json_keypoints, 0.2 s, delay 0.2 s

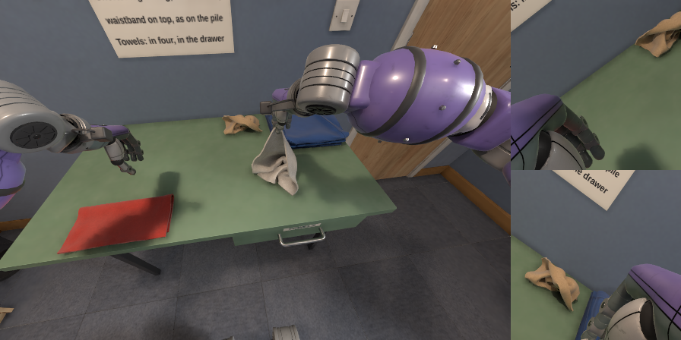R 552 -129 983, 23 0 -97, 97 0 23, 0, tips 15 40 125, 21 52 126, 4 48 126, -13 47 121. L 522 247 933, 0 0 -100, -100 0 0, 32, tips 15 -23 124, 21 -70 125, 4 -71 125, -12 -71 122. Base. Head -9 49. Camera 181 -12 1247, 65 -10 -75, -15 -99 0
{"right": {"points": [524.9, -129.4, 1099.8, 542.3, -129.3, 980.6, 561.8, -129.3, 985.1], "thumb": [14.9, 39.5, 125.3], "index": [21.2, 52.0, 126.0], "middle": [3.8, 48.2, 126.2], "ring": [-12.9, 46.8, 121.4]}, "left": {"points": [522.1, 247.3, 1053.2, 496.4, 247.4, 933.1, 548.4, 247.3, 933.3], "thumb": [15.1, -23.4, 124.1], "index": [21.2, -70.2, 125.5], "middle": [4.0, -70.7, 125.2], "ring": [-12.5, -70.8, 121.5]}, "base": [0.0, 0.0, 0.000], "head": [-0.152, 0.851]}

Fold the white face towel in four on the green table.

{"right": {"points": [523.6, -122.0, 1119.4, 539.0, -122.6, 1000.0, 558.6, -122.6, 1004.2], "thumb": [17.2, 60.9, 116.8], "index": [19.9, 40.2, 121.2], "middle": [4.6, 41.1, 122.5], "ring": [-12.9, 46.7, 121.4]}, "left": {"points": [522.1, 247.4, 1053.2, 496.4, 247.5, 933.2, 548.4, 247.3, 933.3], "thumb": [15.1, -23.5, 124.1], "index": [21.3, -70.5, 124.9], "middle": [4.5, -70.9, 124.8], "ring": [-12.3, -71.3, 121.9]}, "base": [-0.1, 0.2, 0.000]}
